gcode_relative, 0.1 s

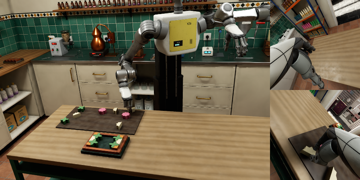R 235 -474 879, 0 1 -100, 99 -13 0, 5, tips 16 34 134, 17 64 135, 7 47 77, -11 43 68. L 565 46 1263, 0 0 -100, -100 0 0, 104, tips 9 10 133, 25 -112 135, 6 -113 135, -11 -113 131. Base. Camera 1588 -875 1631, -87 29 -40, 34 94 -7

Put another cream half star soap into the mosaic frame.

T1 G91 G1 X4.0 Y-3.7 Z10.0 A0.0 B0.0 C-0.5 S0.0
T1 M100 (ring) 0.0 0.0 -1.0
